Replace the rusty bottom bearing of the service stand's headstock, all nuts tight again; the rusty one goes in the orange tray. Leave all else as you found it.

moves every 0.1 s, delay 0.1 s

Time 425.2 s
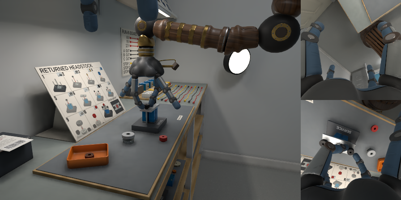C513 R496549446500600500431500428027t500477679i646500658m500523679r354500657e593487409 L471488312500600500514500599195t500610679i610500679m500390679r390500679e551429377

Rt500505500m500495500
hold
R501499499500501500500t500505500m500494500
R501499499500502500500t500502499m500498499
R501499499500505500500t500505497i499500501m500493496r502500502
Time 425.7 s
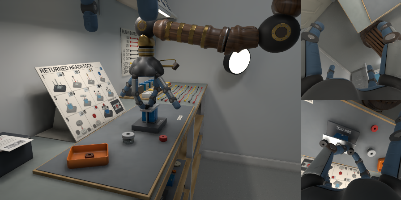C513 R496549446501600500430500428020t500480680i646500658m500520680r354500657e593487409 L471488312500600500514500599195t500610679i610500679m500390679r390500679e551429377

R501499498501510500500t500509495i495500504m500487493r506500505
R501499498501525500500t500511494i491500507m500484491r507500506
R501499499500540500500i492500506r508500506
R501499499500546500500i492500506r508500506
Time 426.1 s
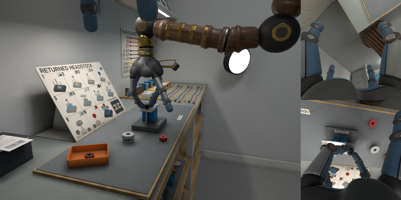C513 R496549446501600500417501444018t500481679i641500662m500519679r359500662e593487409 L471488312500600500514500599195t500610679i610500679m500390679r390500679e551429377

R501499499500547500500i492500506r508500506
R501499499500547501500i492500505r508500505
R501499499500547501500i492500505r508500505
R501499499500547500500i492500505r508500505
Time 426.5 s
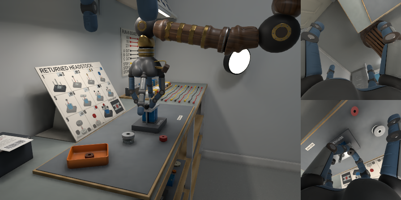C513 R496550446500600500402500522018t500481679i629500670m500519679r370500670e593487409 L471488312500600500514500599195t500610679i610500679m500390679r390500679e551429377

R501499499500547500500i492500505m499485492r508500505
R501499499500547500500i493500504r507500504
R501499498500546500500
R501499498500546500500
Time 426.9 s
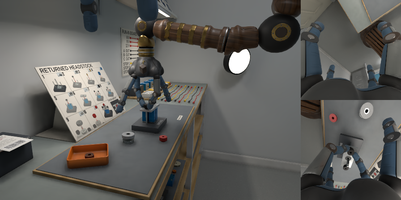C513 R496550446500600500442500581018t500481679i620500675m500519679r379500675e593487409 L471488312500600500514500599195t500610679i610500679m500390679r390500679e551429377

R502499499500544501500
R502499499500527501500
R502498498500509500500
hold
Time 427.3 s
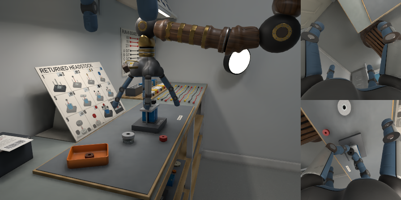C513 R496550446500600500489500599018t500481679i619500676m500519679r380500676e593487409 L471488312500600500514500599195t500610679i610500679m500390679r390500679e551429377

R501499499
Rt500507496i499500500m499488494r501500500
Rt500502499m500496498
R501499499500498500500t500499500i501500500m500501500r499500500
R501499498500495500500t500499500i501500500m500501500
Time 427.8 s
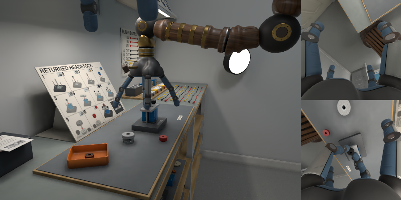C513 R496550446500600500489500599019t500481679i618500676m500519679r381500676e593487409 L471488312500600500514500599195t500610679i610500679m500390679r390500679e551429377

R501499498500490500500t500498500m500502500
R501499499500475500500t500498500m500502500
R501499499500460500500t500497500m500503500
R501499499500453500500i505500497r496500497
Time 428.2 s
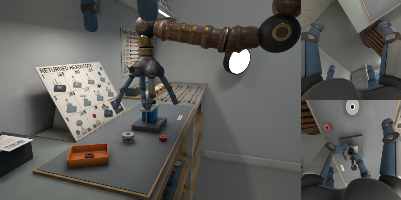C513 R496550446500600500461500592024t500478679i620500676m500522679r380500676e593487409 L471488312500600500514500599195t500610679i610500679m500390679r390500679e551429377

R501499499500453500500i514500491r488500493
R500499499500453500500i516500490m500500499r482500488
R500499499500453500500i516500489r483500487
R501499498500453500500i513500490r490500492
